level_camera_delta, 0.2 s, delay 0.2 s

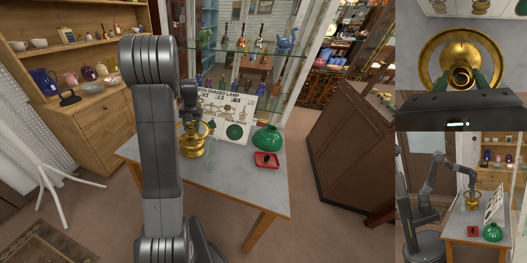R -33 484 631, 0 100 0, 96 0 -27, 56. Camera 643, 0 62 78, 100 0 0

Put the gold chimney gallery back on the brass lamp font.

R500521500500500500490
